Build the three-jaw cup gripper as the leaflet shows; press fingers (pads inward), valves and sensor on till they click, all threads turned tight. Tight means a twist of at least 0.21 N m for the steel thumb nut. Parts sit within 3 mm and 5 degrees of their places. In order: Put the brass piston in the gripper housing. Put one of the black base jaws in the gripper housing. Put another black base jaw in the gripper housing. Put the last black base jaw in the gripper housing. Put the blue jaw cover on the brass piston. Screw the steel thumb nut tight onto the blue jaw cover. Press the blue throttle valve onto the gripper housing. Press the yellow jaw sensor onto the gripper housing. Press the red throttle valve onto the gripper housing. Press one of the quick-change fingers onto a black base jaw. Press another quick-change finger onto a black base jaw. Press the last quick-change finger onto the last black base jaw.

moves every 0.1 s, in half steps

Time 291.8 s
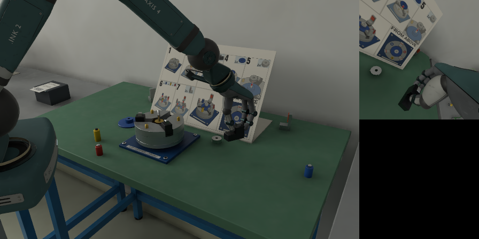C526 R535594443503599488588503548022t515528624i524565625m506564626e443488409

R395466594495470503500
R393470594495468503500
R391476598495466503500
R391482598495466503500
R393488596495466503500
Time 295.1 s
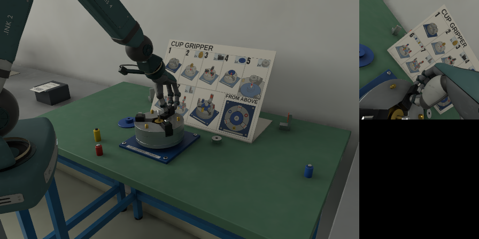C526 R489598483511599488554504584022t514528624i524565625m506564626e426482419

R504506503
R505502507
R503504505
R502504502
R500504500t505532487i497484494m500485493
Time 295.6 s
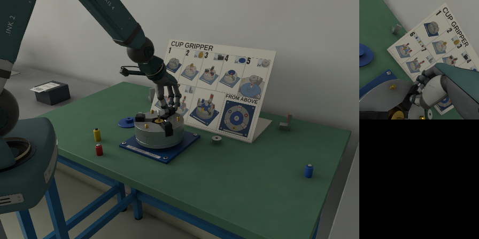C526 R489600484511599488554505584022t514528624i524565625m506564626e427483420

R500504498
hold
hold
Rt505530489i499485495m500486494
Rt502515496i500493498m500493497
Rt500499500i500501500m499500500
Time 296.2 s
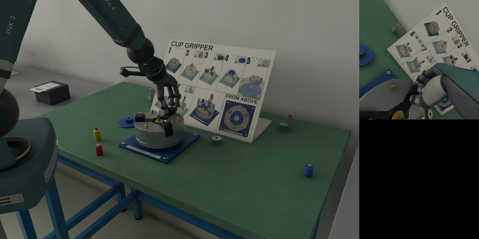C526 R489600484511599488554504584023t514527624i523565625m507564626e427483420

Rt500498500i499502500m499502500
R500500500t500496500i499504500m500504500
R500498500t500493500i500509500m500510500
Rt501493500
Rt501496500i501504500m500505500
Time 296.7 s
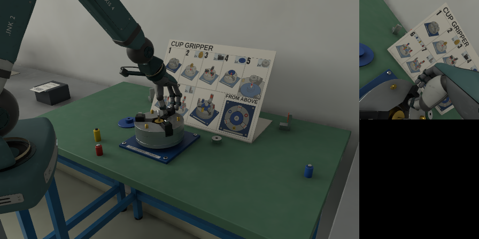C526 R489600484511599488554505584040t514519625i523574625m506574626e427483420

Rt501500500
R500492500
R500478500
R489466504502500500500t500499500i500502500m500502499
R473462516504500503500
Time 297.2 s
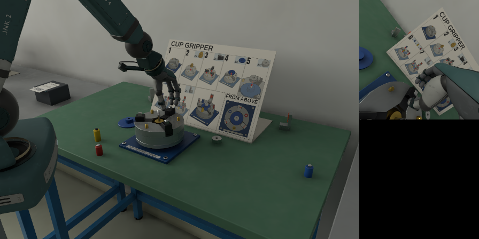C526 R488595484510599489554504584041t515519625i523574625m506575625e425482418

R446474532505496505500
R417498551507494507500t500499500
R399522560509492510500
R392542565511492510500
R399550562511490510500
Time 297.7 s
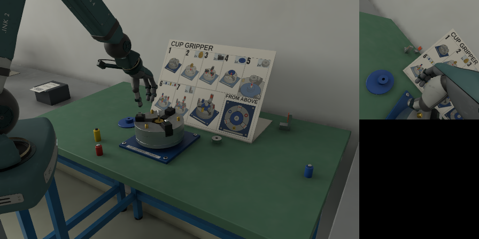C526 R465599498504600496549501587043t515518624i523576625m506576625e419481421

R410552556507490507500
R426546545505492507500
R444536531503494505500
R462522520504494503500
R480510511
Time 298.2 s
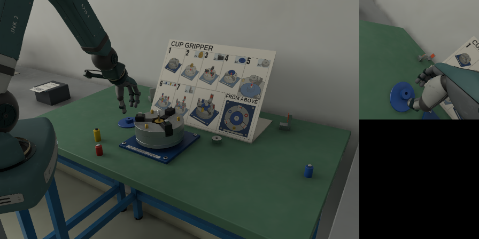C526 R451608507501600500543500590043t515518624i523576625m506576625e419485431

R491504505
hold
hold
R498500500
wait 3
R500510500
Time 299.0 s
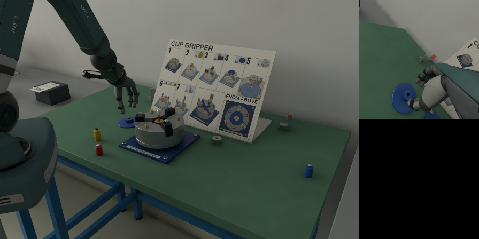C526 R450608507500600500542500591043t515518624i523576625m506576625e418485431

R500522502t500503500i500497500m500497500
R500536502t501507499m500498500
R500542500t500502500m500497500
R500538500t501508499i500496500m500497500
R500528500t500503500i500496500m500496500
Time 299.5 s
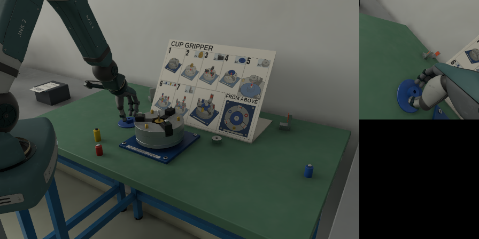C526 R450617508500600500542500591033t516524624i523571625m506572625e421489437

R500516498t500503500i500495500m500496500
R500506498t499502500i500495500m500496500
R500504500t499503500i500495500m500496500
Ri500498500m500496500
R500502500t500498500i500501500m500496500
Rt501500500i500499500m500501500
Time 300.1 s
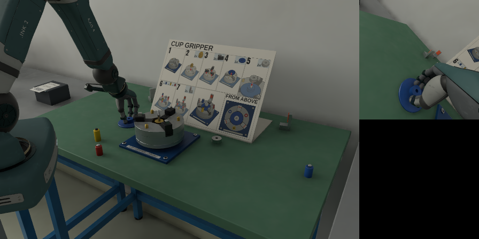C526 R450619508500600500542500591027t515525624i524567626m506566625e422491439

Rt501510498i500494499m500497499
Rt502520495i499489497m500492497
Rt501515496i499492498m500494498
Rt501515496i499491498m500493498
Rt501517495i498491497m500493497
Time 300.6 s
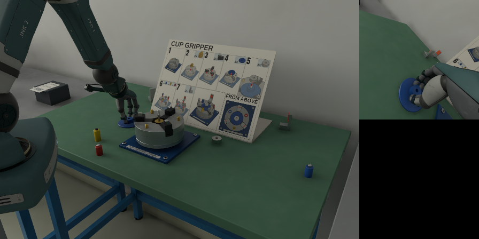C526 R450619508500600500542500591023t515528624i524565626m506566625e422491439

R502488500t502518495i498489497m500491497
R502470498t502519495
R510440489500504500500t502520494
R520416475500506500500i498489497m499491497
R536404455500512500500t502523492i498487496m499490496
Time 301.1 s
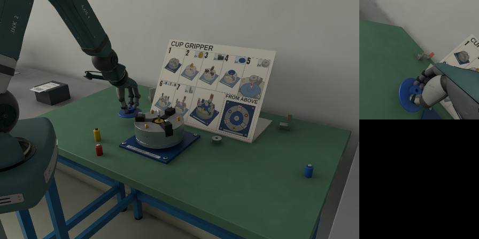C526 R453606504500600500545499589022t515528624i524565626m506565625e419485430

R551404437500518500500t502525491i498486495m499488495
R565414424498522500500
R573424415498526500500
R578440409498528500500
R580454406498530500500
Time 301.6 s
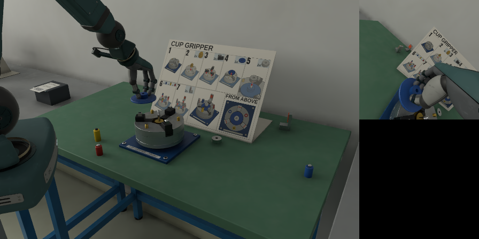C526 R470586484500600500564500577021t515529624i524564625m505565625e412477408

R575476413498528500500
R563496425498522500500
R543514450498514498500
R525524472500508498500
R512522486
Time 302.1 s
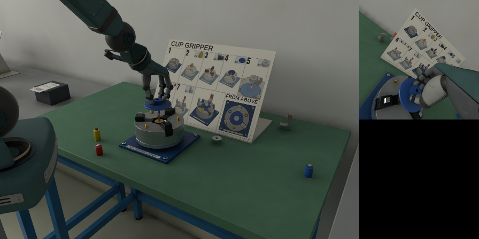C526 R480587471500600501574499567021t515529624i524564625m505565625e412476404

R505514495
R503506496498500500500
R502502498
hold
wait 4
R498502500
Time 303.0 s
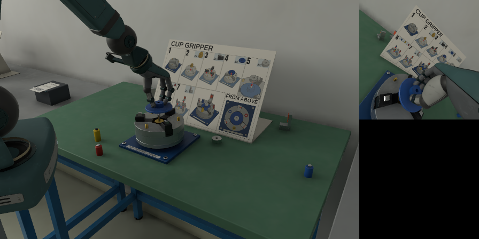C526 R481588470500600500574500567021t515529624i524564625m505565625e413476405

R496506499502500498500
R496508501
R498510502
R500510500
R500512500
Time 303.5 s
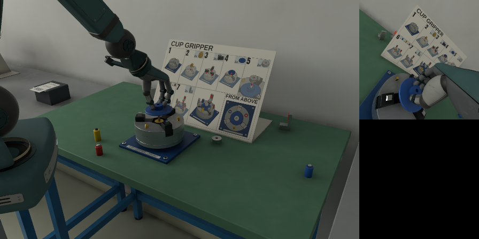C526 R480591471501600501574499567021t515529624i524564625m505565625e414477406

R500512500
R500512500
R500510500
R500510498
R500510498
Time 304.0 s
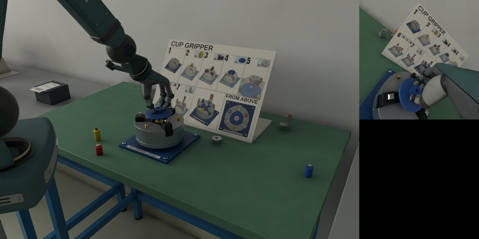C526 R480594471501600501574499567021t515529624i524564625m505565625e416477408

R500512500
R500512500
R500510500t501525492
R500510500
R500510500
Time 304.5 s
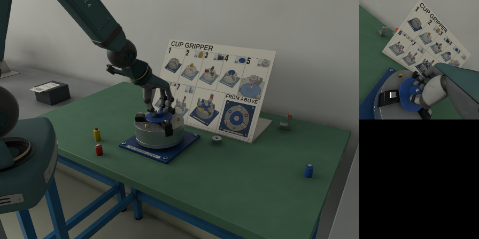C526 R480597471501600501574499567021t515529624i524564625m505565625e418478410

R500512500
R500512500
R500508500
hold
hold
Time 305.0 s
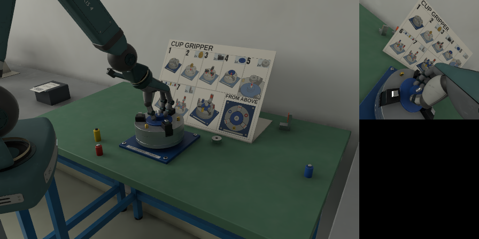C526 R480599471501600501574499567022t514528624i524564625m505565625e420479411

Rt501513496i499493498m500494498
Rt500499500i500499500m500499500
Rt500498500i500502500m500502500
Rt500496500i500504500m500504500
Rt500490500i500511500m500511500
Rt501489500i500512500m500512500
Rt501493500i500507500m501506500
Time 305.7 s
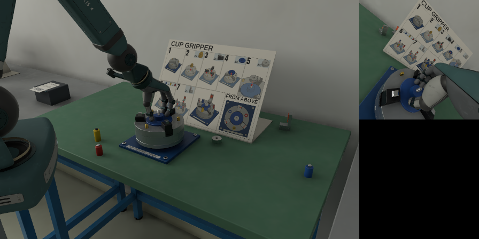C526 R480599471501600501574499567041t514519625i524574626m505575625e420479411

Rt501498500
R500496500t500501500
R500482500
R504468499500502500500t500500499
R521458495500504500500t500499500m500501500
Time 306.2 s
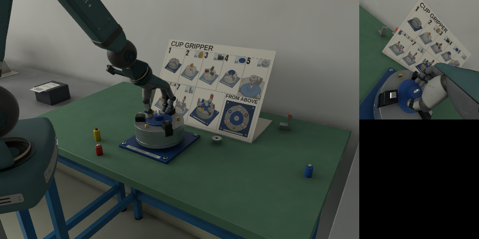C526 R481596471501600501575499567044t515517624i524576625m506576625e418478409

R546460493500508500500t500499500
R582482493500514502500
R611510490500518502500
R628536488500518500500
R628554488500518500500
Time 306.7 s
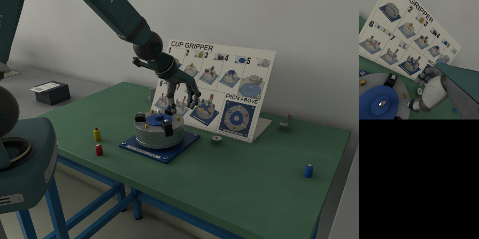C526 R503594469500600500582500557046t515516624i524576625m506577625e428481413

R613562490500514500500
R595562491500510500500
R570550493500508498500
R548536494
R527522496500502498500
